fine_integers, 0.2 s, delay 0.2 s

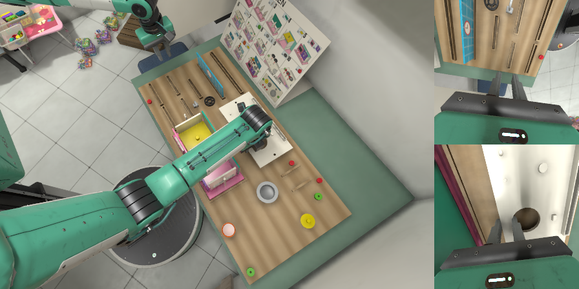R 544 -161 839, 0 0 -100, 100 -7 1, 22. L 478 261 977, 0 0 -100, -100 7 0, 23. Base. Camera 320 -348 1620, 16 32 -93, 81 -58 -6
54369,-16123,83920,22975,21363,43,2228,47765,26150,97699,-21395,22957,-48,2323,0,0,0

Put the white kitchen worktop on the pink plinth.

54272,-16096,87404,22978,21361,26,131,47788,26149,97682,-21396,22958,-44,2323,5,9,2
